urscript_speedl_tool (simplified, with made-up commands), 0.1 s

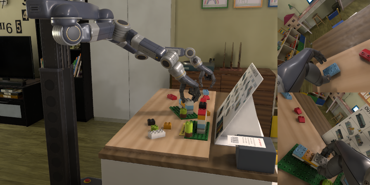R 246 373 1328, -2 100 0, 98 2 20, 32, tips 15 21 124, 24 68 125, 6 67 124, -10 43 56, -22 42 51. L 430 387 1731, 0 100 0, -99 0 10, 43, tips 15 -18 124, 24 -76 126, 6 -76 125, -10 -40 66, -21 -38 59. Base. Camera 456, 0 24 97, 100 1 0

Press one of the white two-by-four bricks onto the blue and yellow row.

right: speedl(in_tool([-0.019, -0.036, -0.079, 0.03, 0.01, 0.18]), a=5)
right: rq_move(135)
right: set_thumb([0.000, 0.000, 0.000])
right: set_index([-0.001, 0.023, -0.002])
right: set_middle([0.000, 0.021, -0.001])
right: set_ring([0.000, -0.020, 0.010])
right: set_little([0.010, -0.010, 0.040])
left: speedl(in_tool([0.000, 0.004, -0.004, 0.00, 0.00, 0.00]), a=5)
left: rq_move(140)
left: set_thumb([0.000, 0.000, 0.000])
left: set_index([0.000, 0.000, 0.000])
left: set_middle([0.000, 0.000, 0.000])
left: set_ring([0.000, 0.000, 0.000])
left: set_little([0.000, 0.000, 0.000])
set_base([0.000, 0.000, 0.00])
